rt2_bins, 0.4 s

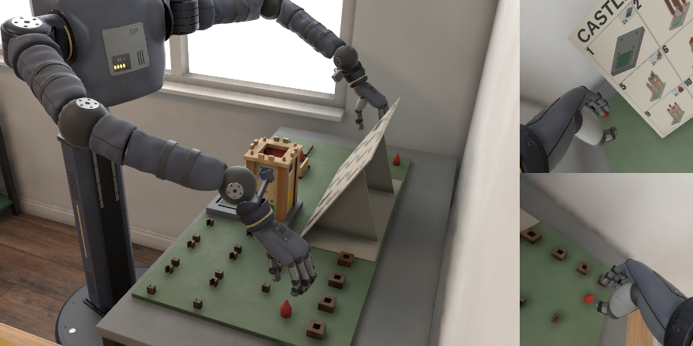R 746 -126 104, 0 0 -100, 96 27 0, 34, tips 15 22 125, 21 71 125, 4 72 125, -12 72 122, -28 73 109. L 532 554 145, -1 -1 -100, -98 -18 1, 33, tips 15 -23 124, 21 -71 125, 4 -71 125, -13 -72 122, -27 -74 110. Base. Camera 1214 -785 784, -56 68 -48, 76 65 2

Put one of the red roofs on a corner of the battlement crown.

0 128 128 128 128 128 128 164 128 128 128 128 128 128 128 128 128 128 128 128 128 128 128 167 171 87 129 128 125 166 128 128 128 128 128 128 128 128 128 128 128 128 128 128 128 128 128 128
